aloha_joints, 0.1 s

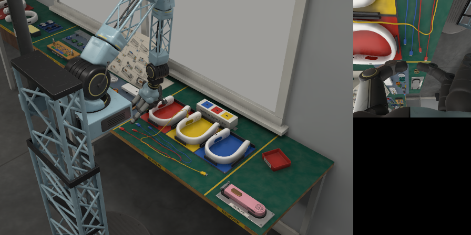R joints -6 51 5 133 -75 -13 -98, 462 154 141, -5 27 -96, -100 -2 5, 20, tips 0 -23 158, 30 124 157, 0 21 160, -30 125 157. Torso joints 700. Base. Camera -637 -1230 1489, 54 57 -62, 73 -68 0
[-0.102, 0.883, 0.086, 2.329, -1.307, -0.221, -1.702, 0.13, 0.000, -0.023, 0.158, 0.030, 0.124, 0.157, 0.000, 0.021, 0.160, -0.030, 0.125, 0.157, 0.700, 0.000, 0.000, 0.000]

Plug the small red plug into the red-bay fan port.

[-0.172, 0.921, 0.026, 2.351, -1.176, -0.321, -1.811, 0.13, 0.000, -0.022, 0.158, 0.030, 0.124, 0.158, 0.000, 0.021, 0.160, -0.030, 0.124, 0.158, 0.699, 0.000, 0.000, 0.000]
